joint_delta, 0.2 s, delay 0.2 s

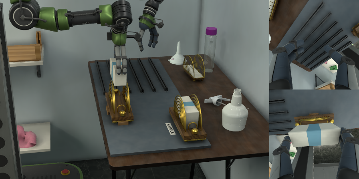R joints 4 -10 105 40 -97 90, 397 -173 223, -1 0 -100, 1 -100 0, 126, tips 0 -75 146, 12 75 147, -12 74 146. L joints -7 29 49 29 -106 47, 566 111 189, 0 0 -100, -78 -63 0, 55, tips 0 37 145, 12 -35 146, -12 -35 146. Torso joints 840. Base. Camera 180 -1815 888, 15 89 -43, 99 -17 1

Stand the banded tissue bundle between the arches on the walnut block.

R507495486501525470491t500503501i500498501m500497502 L500500500500500500501t500500500i500500500m500500500 B500500500
